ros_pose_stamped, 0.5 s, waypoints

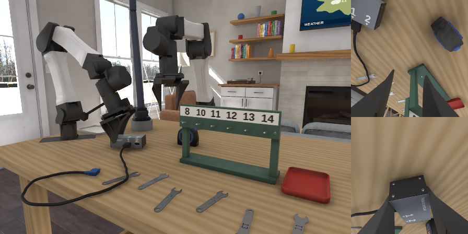R 229 -127 30, 17 36 -92, -91 41 -1, 55. L 326 35 142, 24 -2 -97, 13 99 1, 49. Camera 1012 -165 236, -94 30 -17, 31 95 0
right_pose: {position: {x: 0.2289, y: -0.1274, z: 0.0296}, orientation: {x: -0.532, y: 0.822, z: 0.106, w: 0.174}}
right_gripper: {position: 0.0549}
left_pose: {position: {x: 0.3256, y: 0.0346, z: 0.1418}, orientation: {x: 0.067, y: 0.991, z: -0.004, w: 0.119}}
left_gripper: {position: 0.0492}

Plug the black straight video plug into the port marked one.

right_pose: {position: {x: 0.1880, y: -0.1302, z: 0.0297}, orientation: {x: -0.396, y: 0.893, z: 0.080, w: 0.199}}
right_gripper: {position: 0.0449}
left_pose: {position: {x: 0.3256, y: 0.0344, z: 0.1418}, orientation: {x: 0.067, y: 0.991, z: -0.004, w: 0.119}}
